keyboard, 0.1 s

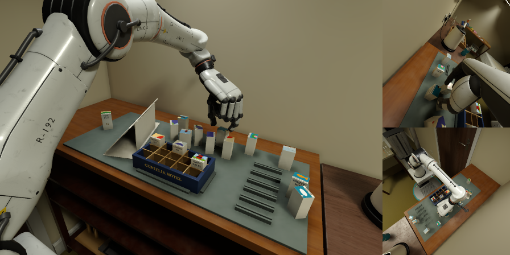R 129 325 666, -1 100 -2, 82 0 -58, 28, tips 21 32 176, 21 101 178, 9 62 105, -14 57 94, -30 55 85. Base. Camera 436, 2 46 89, 100 -5 0

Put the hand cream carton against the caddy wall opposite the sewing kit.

> d2 w4 x1
